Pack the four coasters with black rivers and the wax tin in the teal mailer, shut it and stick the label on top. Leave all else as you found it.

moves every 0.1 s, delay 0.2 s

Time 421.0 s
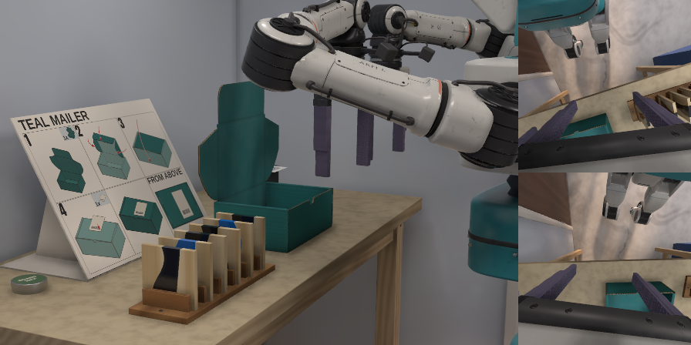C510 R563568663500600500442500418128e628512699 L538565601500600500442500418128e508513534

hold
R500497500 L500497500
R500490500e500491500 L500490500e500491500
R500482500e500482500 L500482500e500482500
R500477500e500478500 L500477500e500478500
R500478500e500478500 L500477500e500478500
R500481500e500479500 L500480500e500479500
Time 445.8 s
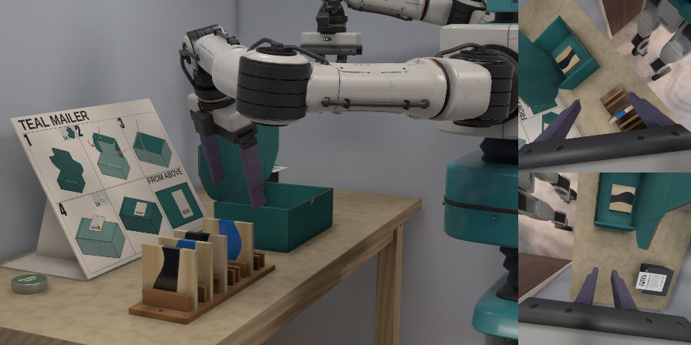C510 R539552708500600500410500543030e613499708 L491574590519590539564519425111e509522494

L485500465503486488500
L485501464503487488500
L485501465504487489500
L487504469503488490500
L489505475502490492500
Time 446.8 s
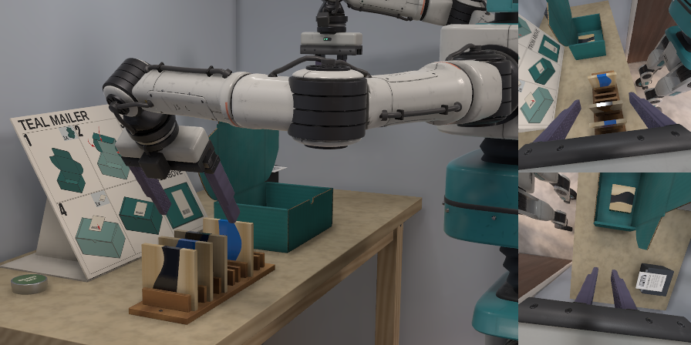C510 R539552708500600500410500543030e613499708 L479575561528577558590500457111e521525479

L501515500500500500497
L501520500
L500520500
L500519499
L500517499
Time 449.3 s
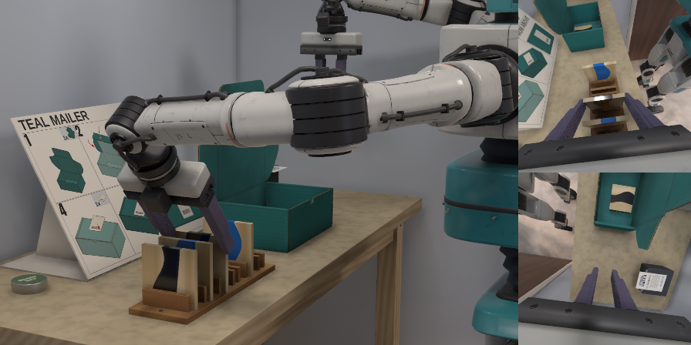C510 R539552708500600500410500543030e613499708 L479585561528577558590500457089e521527479

L507466516498508507500e493490506
L510471522496511509500e489490513
L511475526496513510500e487491516
L511478527497513511500
L511479527497513511500
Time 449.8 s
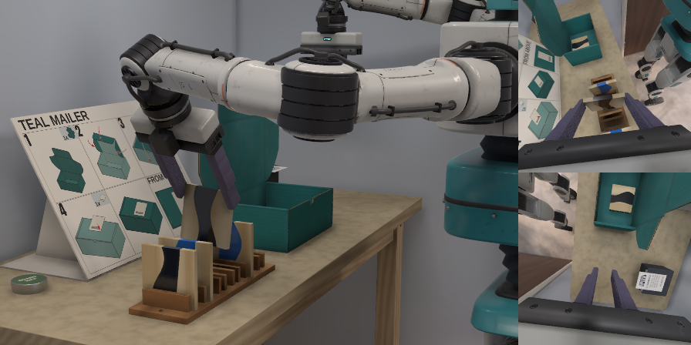C510 R539552708500600500410500543030e613498708 L483568571525583550582509443089e517523483

L512482528497514511500
L512485530496514511500
L512489531496513511500
L512491531497513511500e487486528
L513493532497513511500
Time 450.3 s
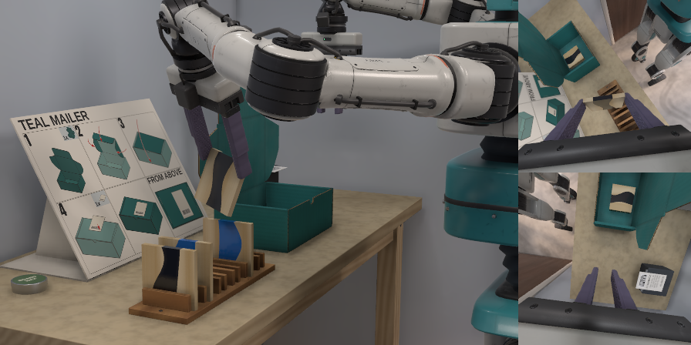C510 R539552708500600500410500543030e613498708 L489559587518591537561519423089e508518496

L513495533497513511500
L513497533497513511500
L512498534497513511500
L513500535497513511500
L513501535496513511500
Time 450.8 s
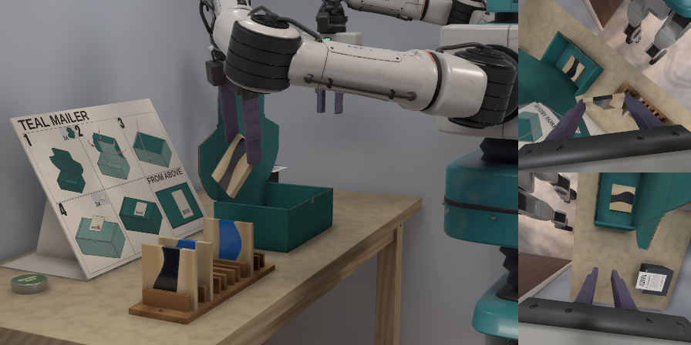C510 R539552708500600501410500543030e613499708 L496557605506596527535524409089e502511515

L512502534496513511500
L512503534497513511500e501487539
L512505534497514512500e503489538
L512507533497514512500e504494538
L512509533497513511500e506495538
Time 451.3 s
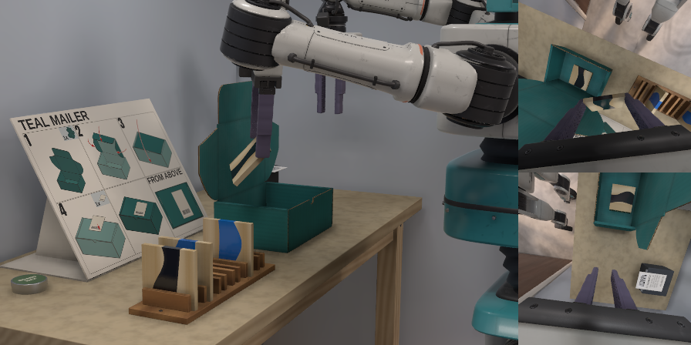C510 R539552708500600501410500543030e613499708 L502559624491598520505520402089e501505537

L511511532497513511500
L511514531497513511500
L511517531497513511500
L510519530497513511500
L510520529497513511500
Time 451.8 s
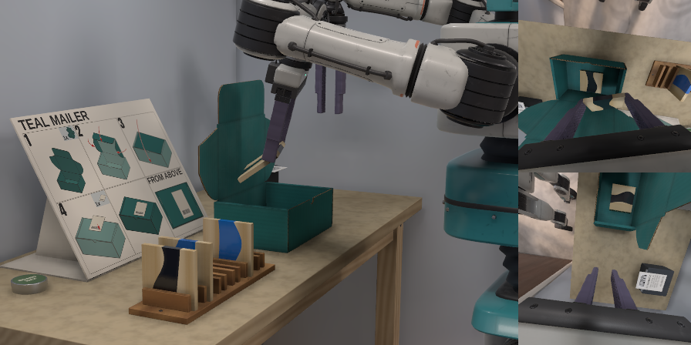C510 R539552708500600501410500543030e613498708 L508566642475595517477511403089e505504558

L509519526497512510500
L507516522498510508500
L504509512499506505500
L502502503
L501499500
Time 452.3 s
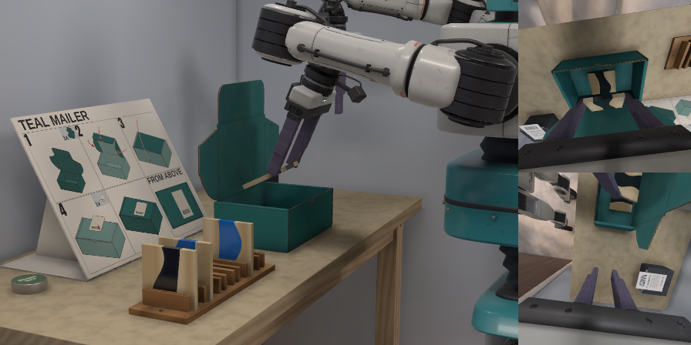C510 R539552708500600500410500543030e613498708 L512575655463591517458500409089e511507573

hold
L500502500
L498512501e500503501
L496524502e500508503
L495535502
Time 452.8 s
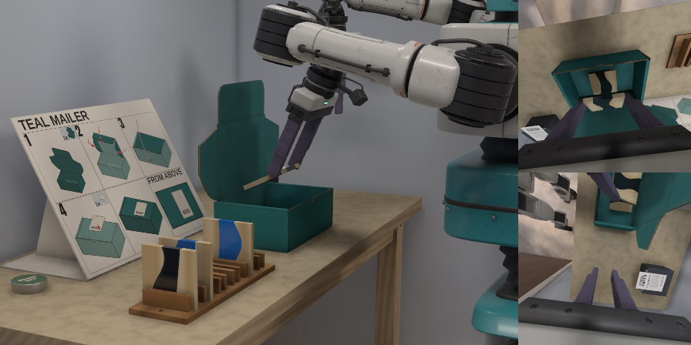C510 R539552708500600500410500543030e613499708 L512577655463591518457500410089e511508573

L495539502
L498534501
L501525500
L502518499
L503515498
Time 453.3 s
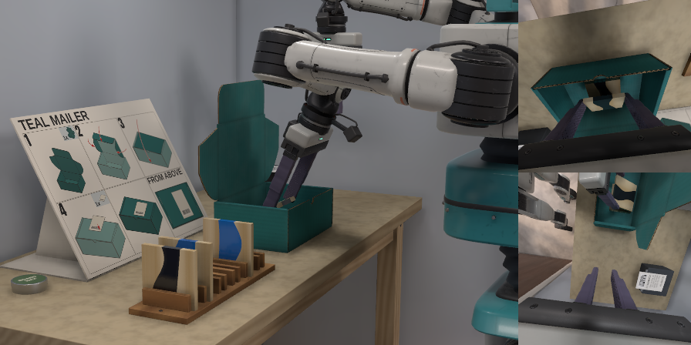C510 R539552708500600500410500543030e613499708 L510595656463591518458500409089e511517575

L502516498
L502515499499500499515
L501510499
Le500500500
hold
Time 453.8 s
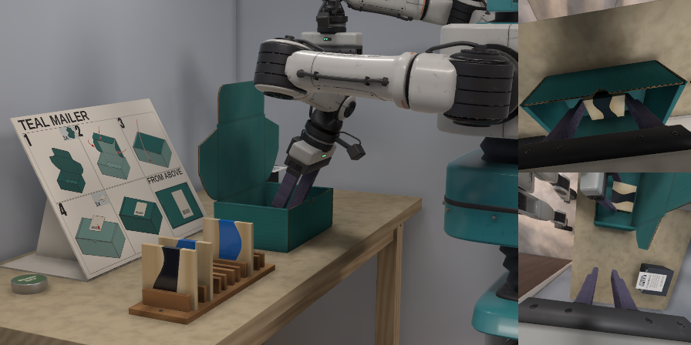C510 R539552708500600500410500543030e613499708 L512601655462591518458500409089e511521576

hold
hold
L501499500
hold
hold
hold
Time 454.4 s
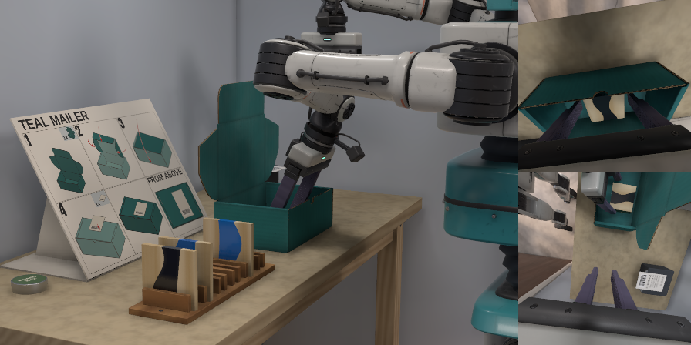C510 R539552708500600500410500543030e613498708 L512602655463591517458500409104e511520576

L502484498500500499500
L504467494501498498503
L501459486502493495500e492477482
L496458479503489491506e489479475
L492462475504487488500e486485467
L489469471504486487500e486489464
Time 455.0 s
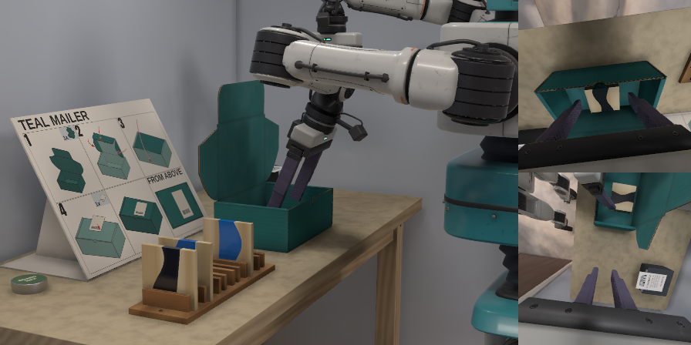C510 R540552708500600500410500543030e613499708 L512587651467593517464504407110e507512568

L487477467503485488500e486495460
L486485463503485488500e487501457
L485491460504486488500e489504453
L484494459504486488503
L484496458503486488500
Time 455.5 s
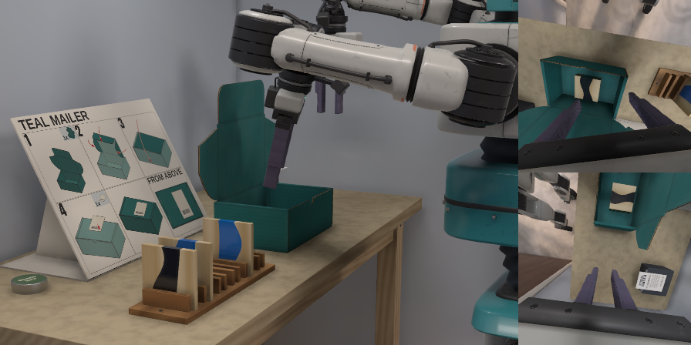C510 R539552708500600500410500543030e613499708 L506574633484597518493517402110e500510544

L483499457503486488500
L482500456503486488500
L482500456503486488500
L483500456503486488500e510509453
L482500457504486488500e514506453
